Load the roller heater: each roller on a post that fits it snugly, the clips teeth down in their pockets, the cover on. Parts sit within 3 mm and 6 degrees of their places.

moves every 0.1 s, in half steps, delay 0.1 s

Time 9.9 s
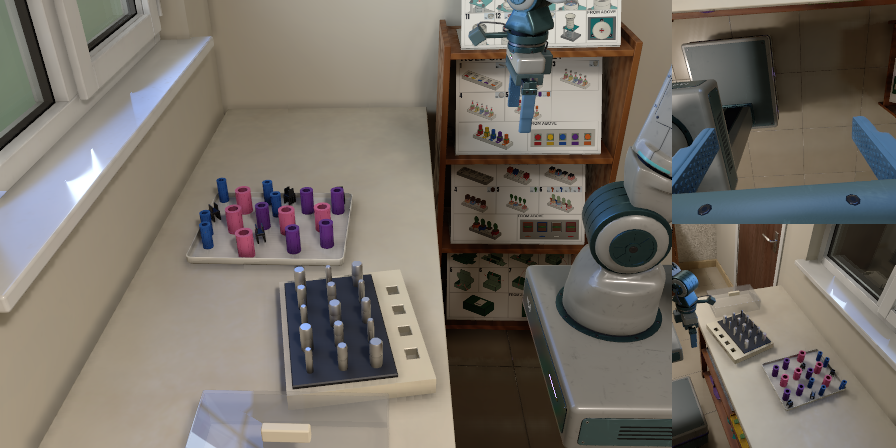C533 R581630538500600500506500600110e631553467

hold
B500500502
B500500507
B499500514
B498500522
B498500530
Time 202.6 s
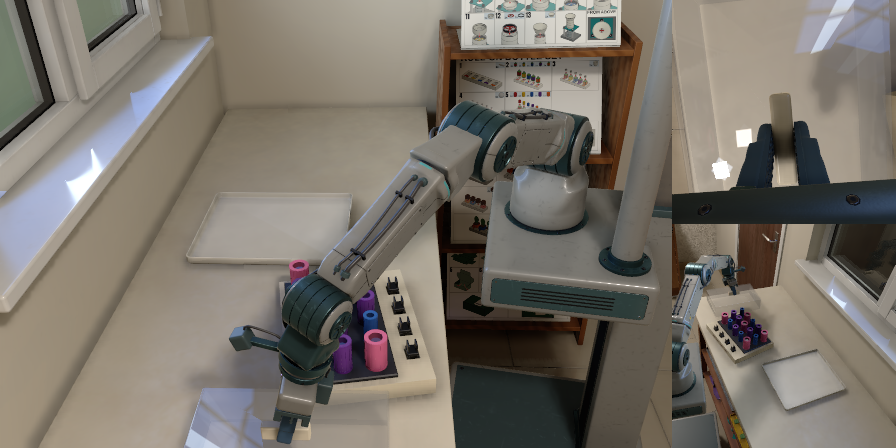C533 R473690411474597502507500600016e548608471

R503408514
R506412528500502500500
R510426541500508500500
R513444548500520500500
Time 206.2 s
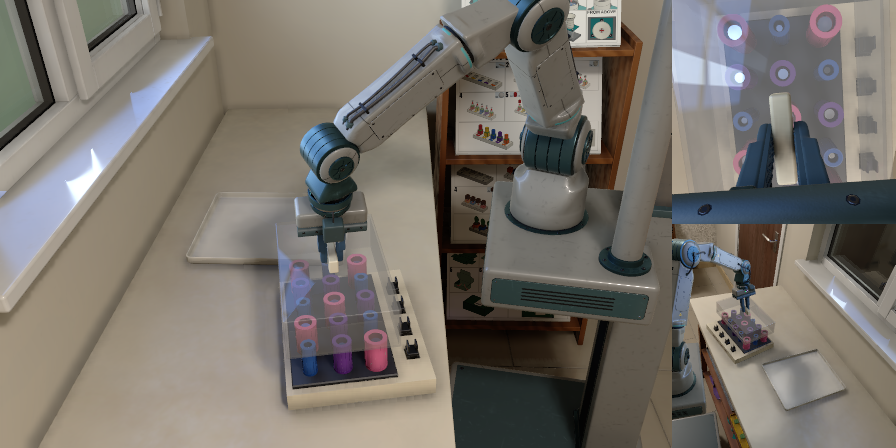C533 R492668483496597526599501512016e567569494

R500556500
R501544502
R501530502
R500520500
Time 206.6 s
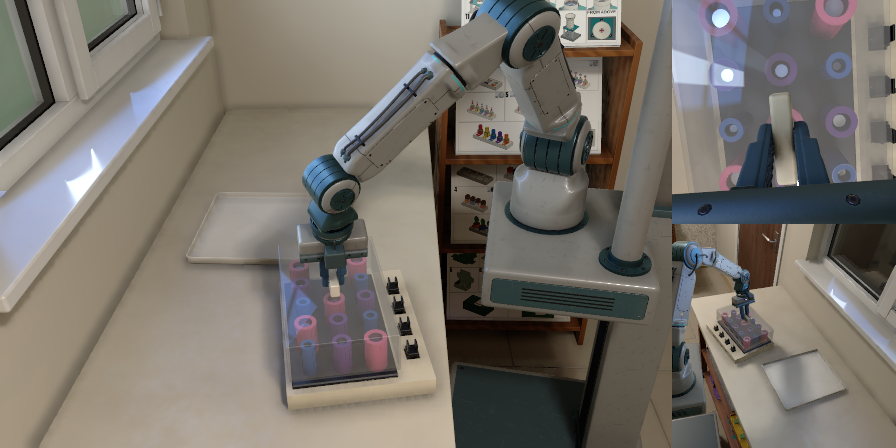C533 R491680483496597526599501512016e563574490

R500514500
R500510500
R500506500
R500504500
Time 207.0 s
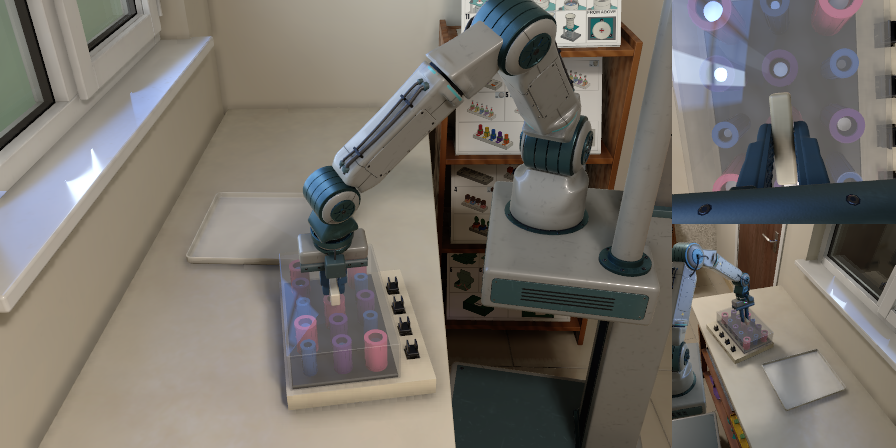C533 R491684483496597526599501512016e562575489

hold
hold
R500498500
hold
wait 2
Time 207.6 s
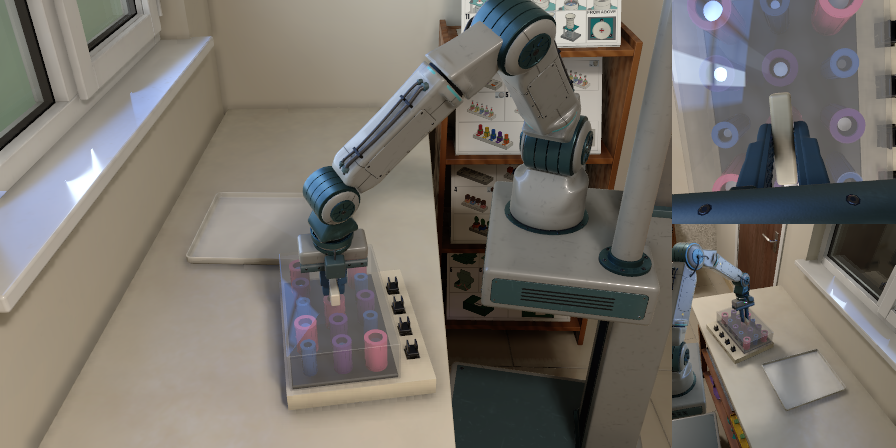C533 R491684483496597526599501512016e562575489

R500500500500500500518
hold
hold
hold
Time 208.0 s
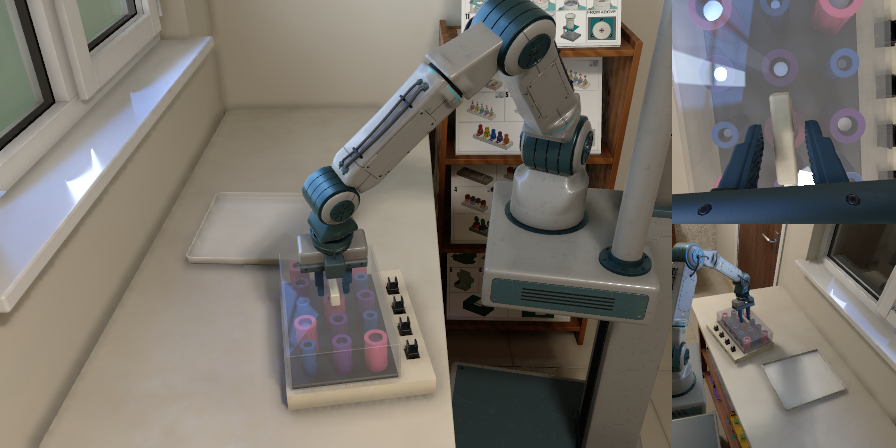C533 R491684483497597526599500512034e562575489

R501490497
R503464490
R509438488
R522420496
R535416509
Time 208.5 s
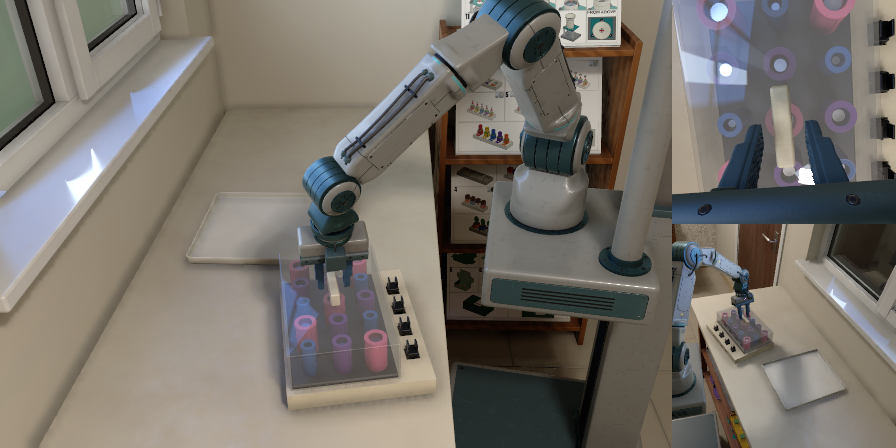C533 R493675481496597526599501512034e567570492

R546420522
R549428525
R543442525
R532458518
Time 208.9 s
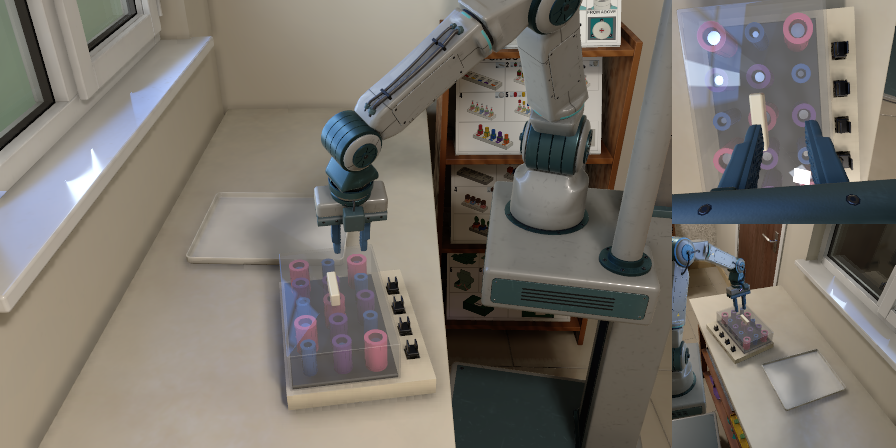C533 R502659485496597525599501512034e577561503

R516480509
R503494503
hold
hold
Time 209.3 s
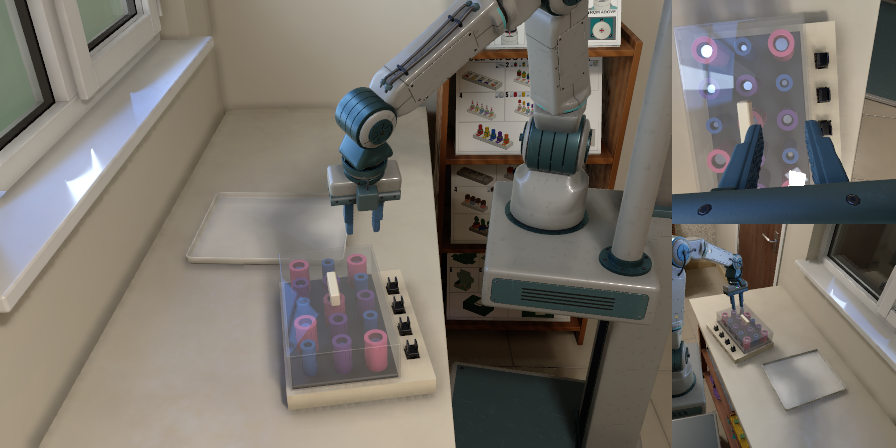C533 R505655487496597526599501512034e579559505

hold
hold
hold
hold
